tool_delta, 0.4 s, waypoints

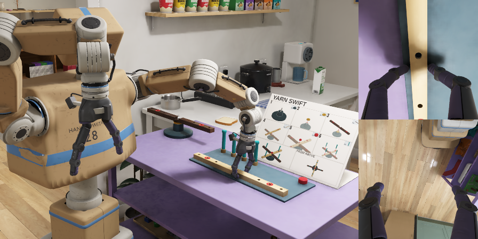R -183 379 895, 0 100 0, 55 0 83, 126, tips 0 -74 146, 0 74 147. L 252 679 1477, -7 99 8, 74 0 67, 36, tips 0 26 146, 0 -26 146. Base. Camera 705, 0 30 95, 100 -1 0

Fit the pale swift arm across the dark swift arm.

R500500500500500500500 L500500500500500500475t500485496i500524493
